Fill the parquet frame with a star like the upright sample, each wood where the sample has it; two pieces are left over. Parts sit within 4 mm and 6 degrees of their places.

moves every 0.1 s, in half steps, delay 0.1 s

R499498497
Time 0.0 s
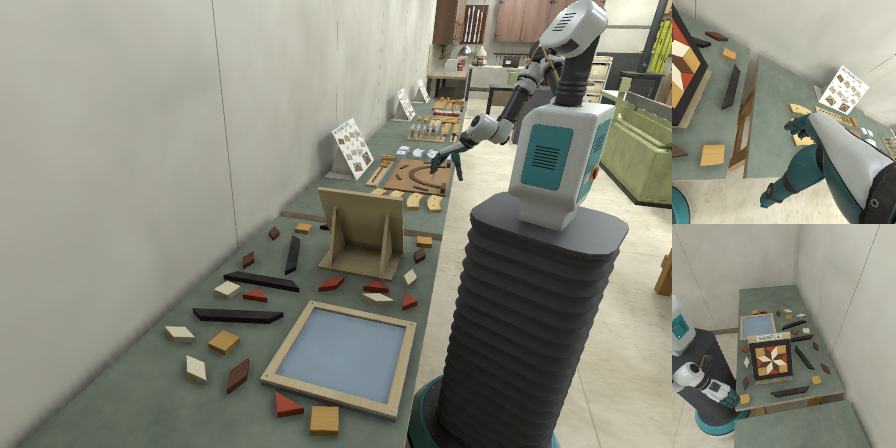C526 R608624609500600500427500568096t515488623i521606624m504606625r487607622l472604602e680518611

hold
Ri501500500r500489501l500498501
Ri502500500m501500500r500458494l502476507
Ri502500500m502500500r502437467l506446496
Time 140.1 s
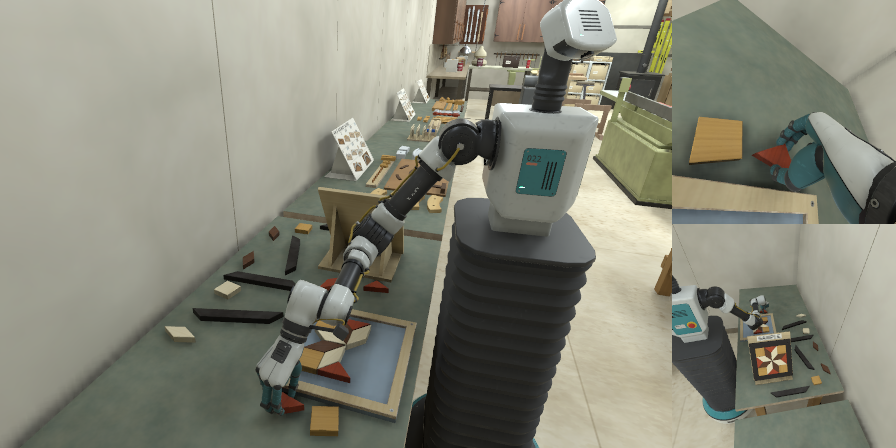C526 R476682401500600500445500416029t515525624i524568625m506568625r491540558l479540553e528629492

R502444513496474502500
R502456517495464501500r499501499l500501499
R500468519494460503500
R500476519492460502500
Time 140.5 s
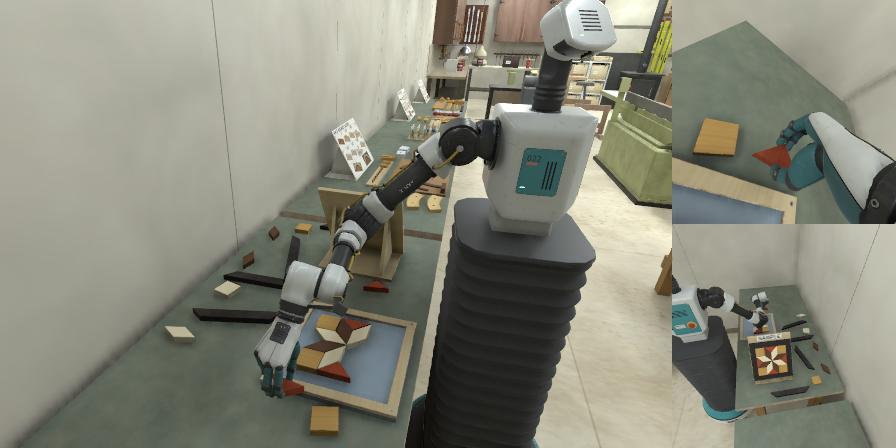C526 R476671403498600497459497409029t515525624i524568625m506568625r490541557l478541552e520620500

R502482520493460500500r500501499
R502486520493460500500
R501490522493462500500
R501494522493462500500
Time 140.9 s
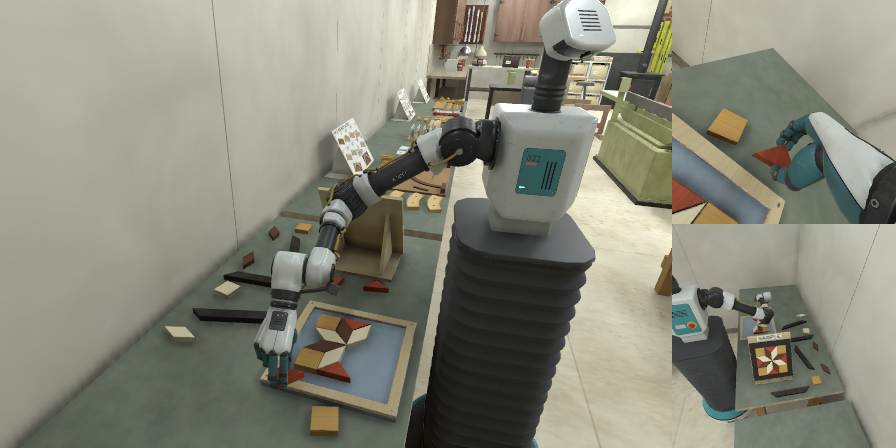C526 R476668406498600492482492402029t515525624i524568625m506568625r490542556l478542551e511607507

R500496523491462499500
R502498524492460498500
R504496525492460498500
R505496524492460498500
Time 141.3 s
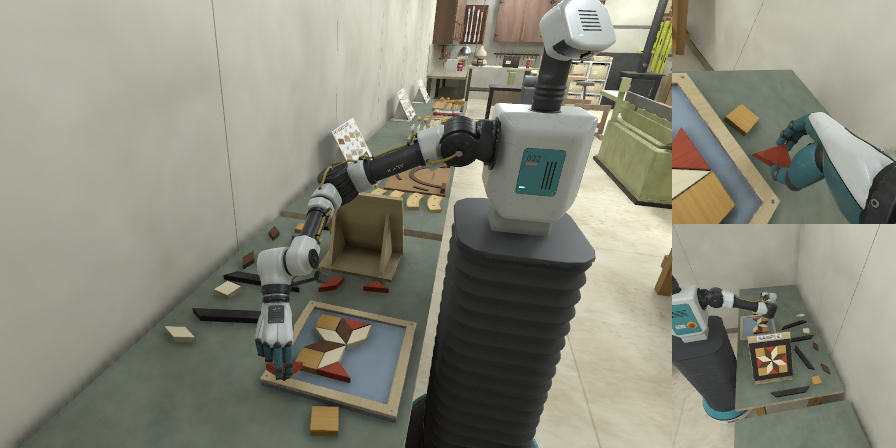C526 R476668410501599487509487401029t515525624i524568625m506568625r490543556l478542551e505597508

R505496526492460498500
R505498526493460496500
R507496527493460496500
R508498530493460496500
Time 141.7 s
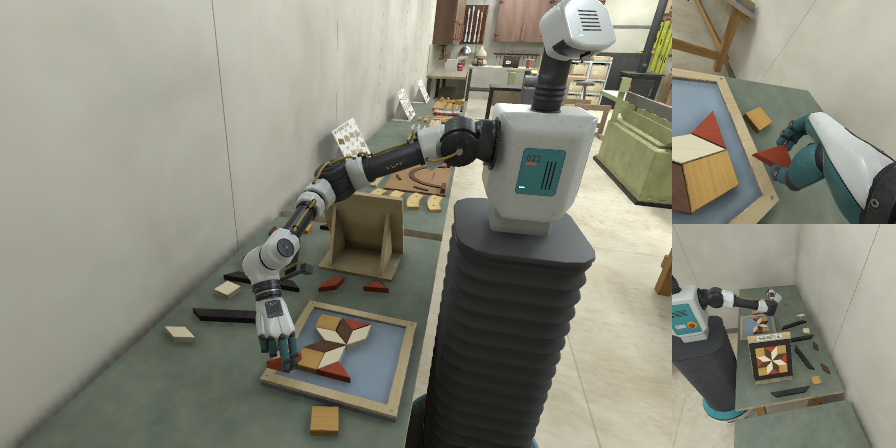C526 R476668415506598482534481408029t515525624i524568625m506568625r490543556l478542551e504595506

R507498532495462497500
R507500535496462495500
R509500536496462495500
R512500539494460494500
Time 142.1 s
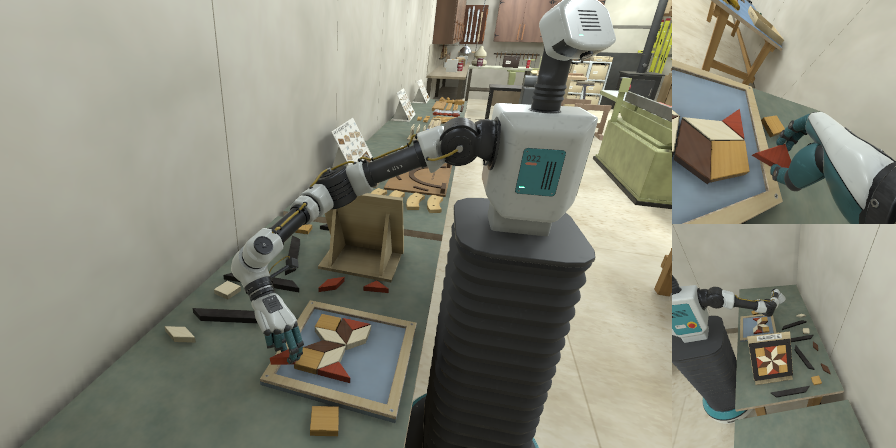C526 R477668422515597481559476423029t515525624i524568625m506568625r490543556l478542551e505598501

R514500543494460494500
R515502549497460494500
R519504555497460494500
R523506563497460494500
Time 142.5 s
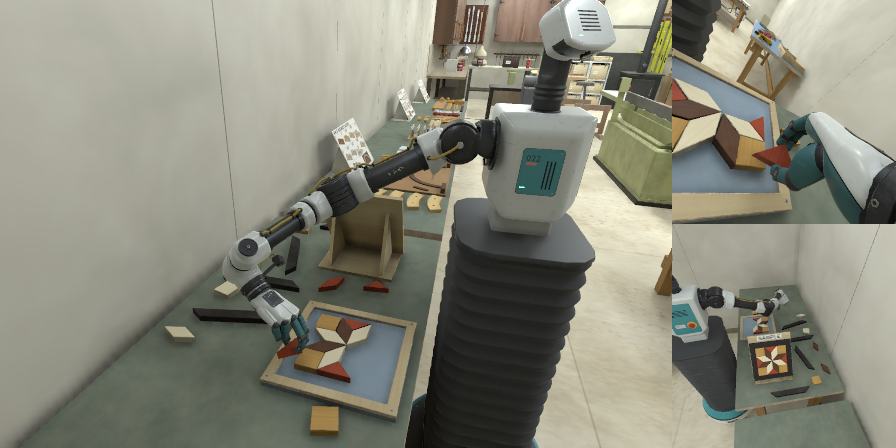C526 R479669430524595482576470443029t515525624i524568625m506568625r490543556l478542551e506602496

R530508576497462494500
R531510577499466495500
R531510569500476496500
R524506549501486498500
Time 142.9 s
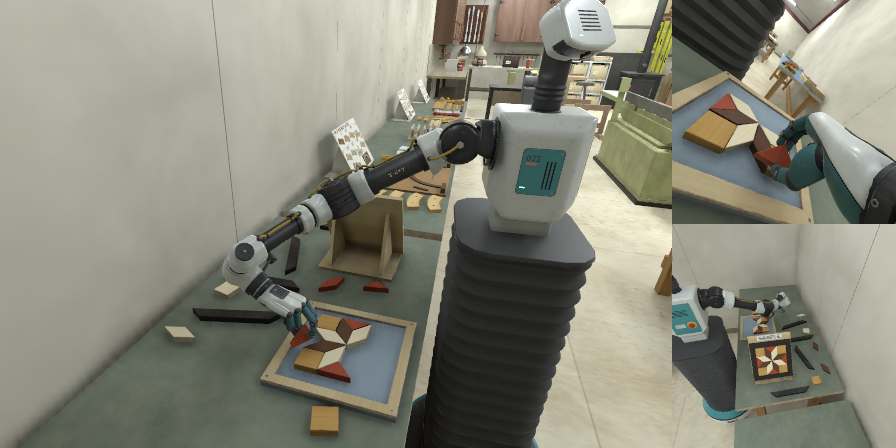C526 R484671444532594486587465465029t515524624i524568625m506568625r490543556l478542551e506603496

R516502528501494498500
R508498510
hold
R503496499
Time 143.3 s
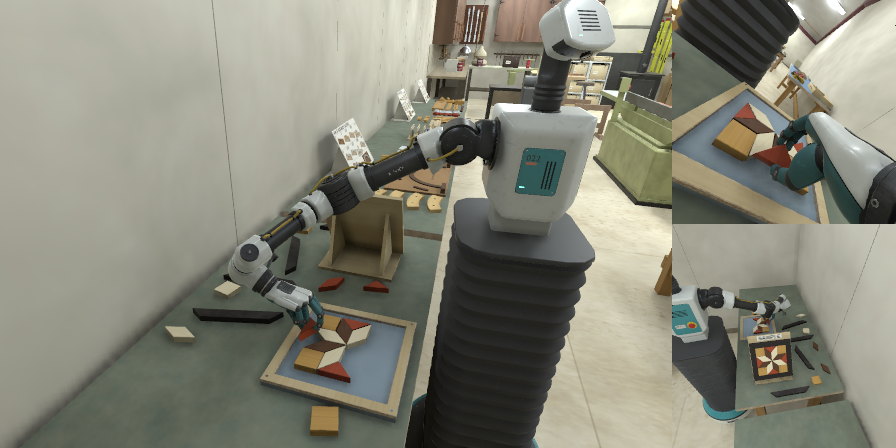C526 R487673451534593488589464471029t515524624i524568625m506568625r490543556l478542551e506602500

hold
hold
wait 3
R504494500
hold
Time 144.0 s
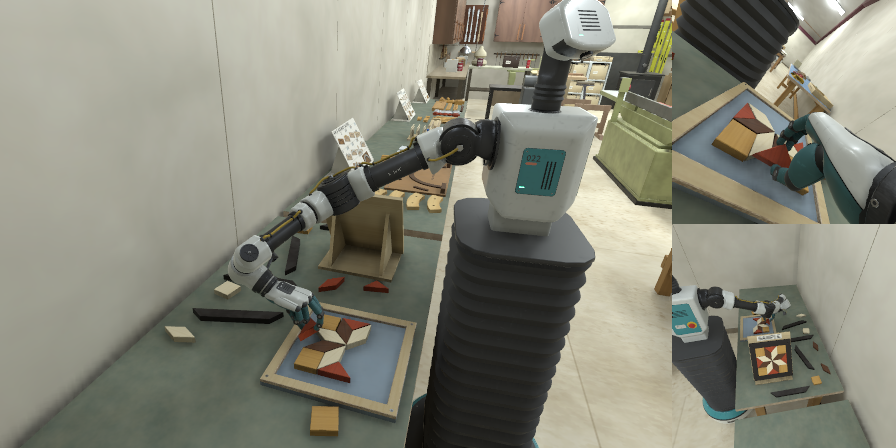C526 R487673451534593488588464471029t515524624i524568625m506568625r490543556l478542551e506602500

hold
R504496500
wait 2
R503506499501500503500
R503518499
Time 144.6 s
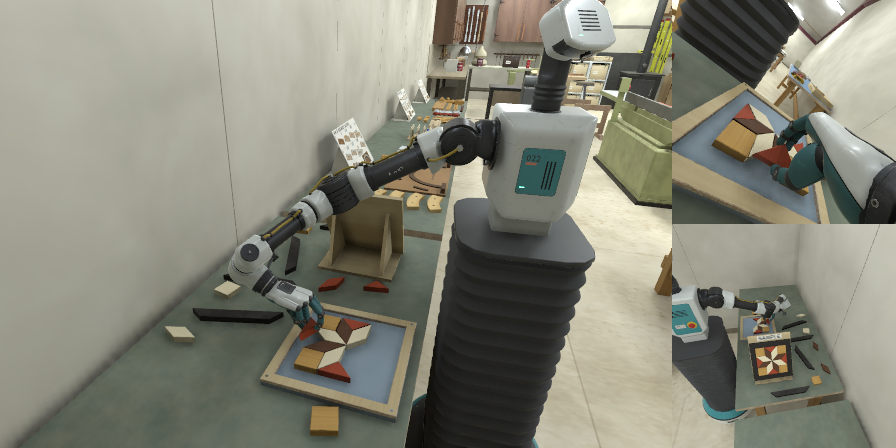C526 R487673451534593488588464471029t515524624i524568625m506568625r490543556l478542551e506601501

R504526500
R505526499
R508522498
R511516497
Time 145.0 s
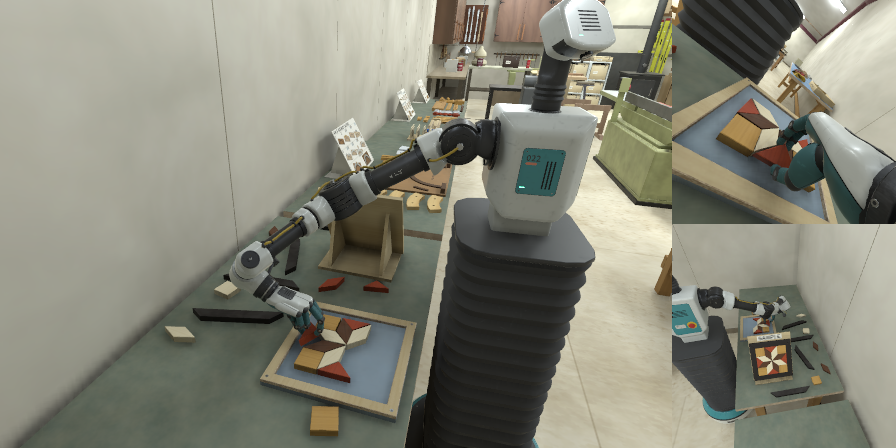C526 R487678451533594489589465470029t515524624i524568625m506568625r490543556l478542551e508605498

R511510497
R511504497
hold
hold
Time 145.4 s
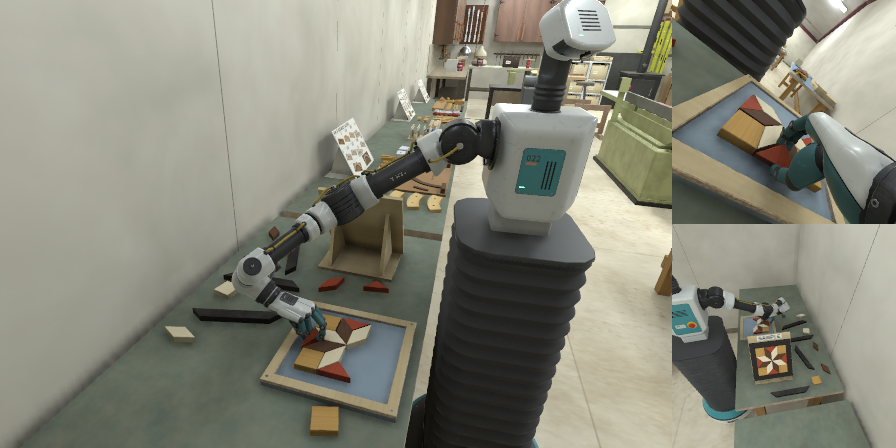C526 R489681450533594489589465471029t515524624i524568625m506568625r490543556l478542551e509607497

hold
Rt501511498i499495499m500495499
Rt500504500i500498500m500498500
Rt500499500i500501500m500501500
